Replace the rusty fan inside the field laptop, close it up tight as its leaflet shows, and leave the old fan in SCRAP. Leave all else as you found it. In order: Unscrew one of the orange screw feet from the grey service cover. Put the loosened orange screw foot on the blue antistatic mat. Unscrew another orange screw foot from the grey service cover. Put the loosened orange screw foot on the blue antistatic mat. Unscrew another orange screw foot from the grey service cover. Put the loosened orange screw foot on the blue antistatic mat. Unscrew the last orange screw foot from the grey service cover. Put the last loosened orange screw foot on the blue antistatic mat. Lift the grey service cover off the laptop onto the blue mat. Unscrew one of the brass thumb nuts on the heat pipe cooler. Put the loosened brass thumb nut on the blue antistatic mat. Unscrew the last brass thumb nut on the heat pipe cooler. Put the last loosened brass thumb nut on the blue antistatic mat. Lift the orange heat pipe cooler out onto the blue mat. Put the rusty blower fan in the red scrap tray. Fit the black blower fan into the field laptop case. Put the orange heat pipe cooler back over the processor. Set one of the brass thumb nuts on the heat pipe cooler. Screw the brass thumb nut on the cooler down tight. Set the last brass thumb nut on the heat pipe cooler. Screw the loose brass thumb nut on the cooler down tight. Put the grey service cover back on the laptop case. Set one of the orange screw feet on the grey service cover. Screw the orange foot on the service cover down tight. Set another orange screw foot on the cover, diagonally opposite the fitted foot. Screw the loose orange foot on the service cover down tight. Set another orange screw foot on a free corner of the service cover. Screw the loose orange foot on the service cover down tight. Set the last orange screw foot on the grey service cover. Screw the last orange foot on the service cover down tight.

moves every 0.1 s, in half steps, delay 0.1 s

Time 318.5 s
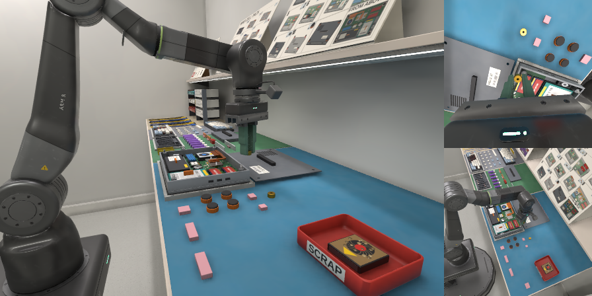C514 R511544409500600499434500425017e426454386

R432508590500446500500
R435506581500444500500
R443506571502444501500
R452506563502446501500
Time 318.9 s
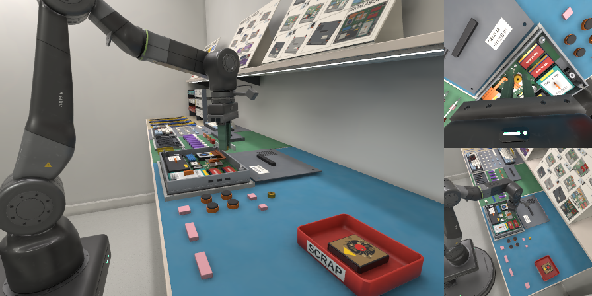C514 R497546427500600499470499405017e419453389

R460512552501448503500
R469516538501450503500
R479518522502462501500
R490518509501480498500
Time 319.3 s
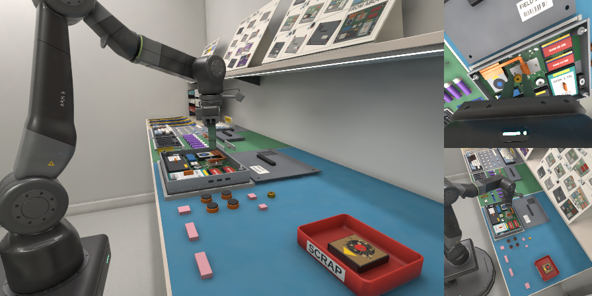C514 R489549437499600500507500400017e418453392

R497514501
hold
hold
hold
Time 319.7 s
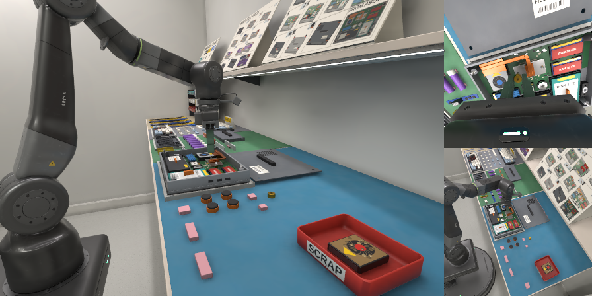C514 R489551438500600500512500401017e418453393

hold
hold
R501500498
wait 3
R499506497
R497514497
R496516499
